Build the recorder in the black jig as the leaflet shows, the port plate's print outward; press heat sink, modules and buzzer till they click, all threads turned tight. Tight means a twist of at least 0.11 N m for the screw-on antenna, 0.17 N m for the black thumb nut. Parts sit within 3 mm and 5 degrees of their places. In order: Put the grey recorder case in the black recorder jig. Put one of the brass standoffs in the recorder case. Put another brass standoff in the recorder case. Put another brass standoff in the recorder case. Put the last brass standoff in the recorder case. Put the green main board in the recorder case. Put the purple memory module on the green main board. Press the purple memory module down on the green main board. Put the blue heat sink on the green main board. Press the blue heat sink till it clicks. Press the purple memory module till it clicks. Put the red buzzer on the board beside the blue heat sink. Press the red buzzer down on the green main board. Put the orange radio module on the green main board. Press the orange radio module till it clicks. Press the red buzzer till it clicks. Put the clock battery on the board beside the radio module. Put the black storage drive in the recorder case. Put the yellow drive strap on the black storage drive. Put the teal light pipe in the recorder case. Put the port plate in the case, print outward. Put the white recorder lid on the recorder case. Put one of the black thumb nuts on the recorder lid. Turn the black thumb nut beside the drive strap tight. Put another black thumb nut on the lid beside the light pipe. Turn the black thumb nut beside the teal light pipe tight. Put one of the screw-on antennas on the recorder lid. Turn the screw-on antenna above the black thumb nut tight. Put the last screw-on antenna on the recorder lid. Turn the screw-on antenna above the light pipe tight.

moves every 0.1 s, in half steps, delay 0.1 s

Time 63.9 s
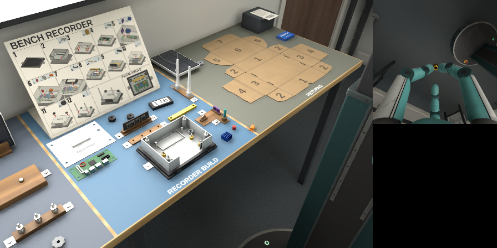C540 R573644259500600500556500583035t500488653i514508652m457525652e589590340

B428500501
B431500501
B435500500
B441500500
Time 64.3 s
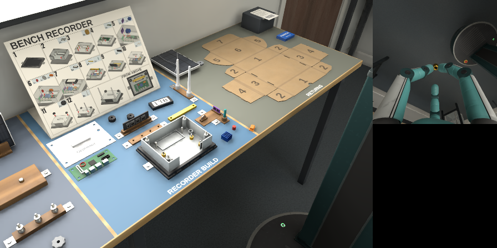C540 R595644280500600500556500583035t500488653i514508652m457525652e610590360

B448500500
B457500500
B466500500
B476500500
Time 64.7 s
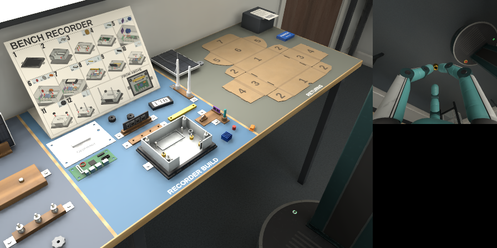C540 R611644296500600500556500583035t500488653i514508652m457525652e626590376

B487500500
hold
hold
hold
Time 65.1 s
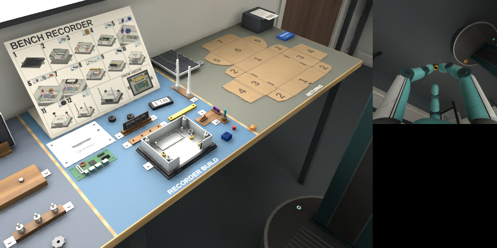C540 R615644300500600500556500583035t500488653i514508652m457525652e631590380

hold
hold
hold
R490496508500502500500
